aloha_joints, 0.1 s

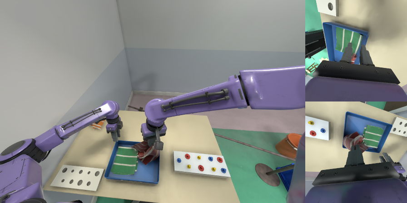R joints 146 5 50 115 -11 -56 54, 340 24 1067, -12 12 -99, -36 92 15, 2. L joints 59 56 111 105 -48 -127 1, 419 243 936, -33 -2 -94, 94 -3 -33, 26. Torso joints 817. Base. Head 3 44. Camera 132 4 1537, 72 4 -70, 5 -100 0
[1.027, 0.971, 1.943, 1.831, -0.831, -2.217, 0.021, 0.28, 2.555, 0.093, 0.868, 2.014, -0.186, -0.979, 0.946, 0.02, 0.817, 0.000, 0.000, 0.000, 0.053, 0.769]

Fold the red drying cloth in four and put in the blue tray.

[1.027, 0.970, 1.943, 1.832, -0.831, -2.217, 0.022, 0.28, 2.563, 0.060, 0.919, 1.922, -0.114, -1.210, 0.914, 0.00, 0.817, 0.000, 0.000, 0.000, 0.054, 0.769]
